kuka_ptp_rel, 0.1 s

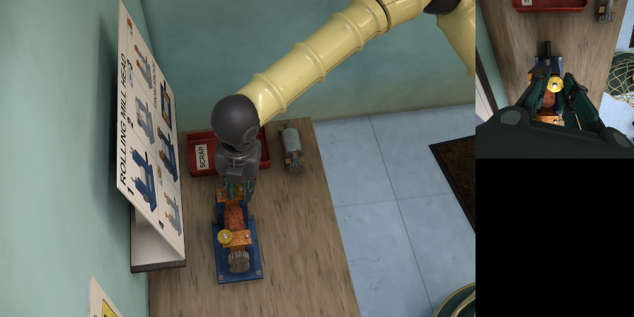R joints 162 52 15 94 -54 -82 -40, 679 -553 202, -1 -1 -100, -80 60 0, 25. Torso joints 415. Camera 898 -49 1143, -22 -51 -84, -89 45 -4

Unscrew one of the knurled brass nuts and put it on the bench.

PTP_REL {A1 -0.73, A2 1.38, A3 1.96, A4 -0.05, A5 -1.17, A6 -1.20, A7 -11.04}
GRIP(15.6)
